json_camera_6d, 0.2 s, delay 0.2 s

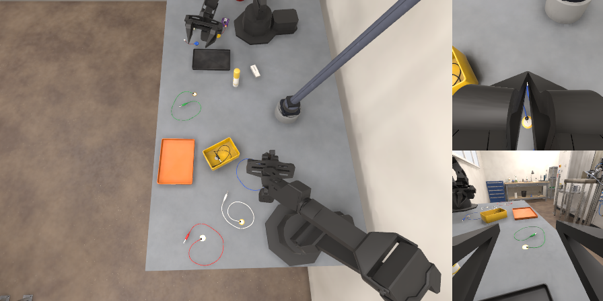R -110 -417 875, -24 94 -25, -97 -24 2, 66. L 145 19 803, 4 -40 92, 99 11 1, 0. Camera 847, 2 -31 -95
{"right": {"position": [-0.110, -0.417, 0.875], "rotation": [0.041, -0.247, -0.968, -0.971, -0.239, 0.019], "gripper": 0.066}, "left": {"position": [0.145, 0.019, 0.803], "rotation": [0.102, -0.910, -0.403, 0.994, 0.110, 0.005], "gripper": 0.000}}

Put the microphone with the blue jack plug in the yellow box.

{"right": {"position": [-0.110, -0.417, 0.876], "rotation": [0.041, -0.245, -0.969, -0.971, -0.239, 0.019], "gripper": 0.066}, "left": {"position": [0.146, 0.034, 0.807], "rotation": [0.141, -0.926, -0.351, 0.986, 0.163, -0.033], "gripper": 0.036}}
